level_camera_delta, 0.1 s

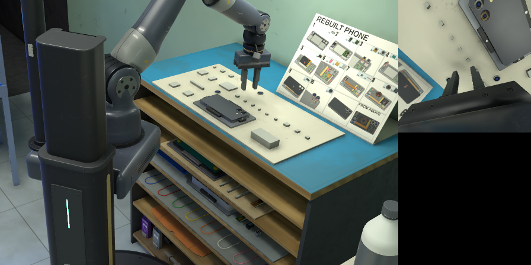R 214 819 1711, 0 100 -1, -95 0 -31, 30. Base. Camera 879, 3 51 86, 100 -6 0

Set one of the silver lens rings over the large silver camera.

R529508533500513500500 B500500500
